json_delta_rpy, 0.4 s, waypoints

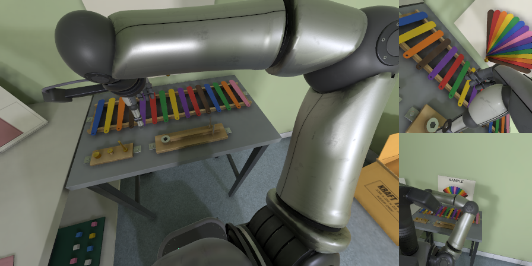R 420 18 143, 0 0 -100, 98 -17 0, 81, tips 13 -10 103, 18 89 104, 3 87 105, -11 89 102. Base. Camera 121 -27 390, 58 -21 -79, -34 -94 0

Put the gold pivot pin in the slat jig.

{"arm": {"position": {"x": 0.0, "y": 0.1, "z": -0.2}, "grip": 0.75, "thumb": {"thumb_x": -0.1, "thumb_y": 0.0, "thumb_z": 0.0}, "index": {"index_x": -4.2, "index_y": 0.0, "index_z": 0.0}, "middle": {"middle_x": 1.6, "middle_y": -49.9, "middle_z": -39.7}, "ring": {"ring_x": 1.9, "ring_y": -55.5, "ring_z": -43.9}}}
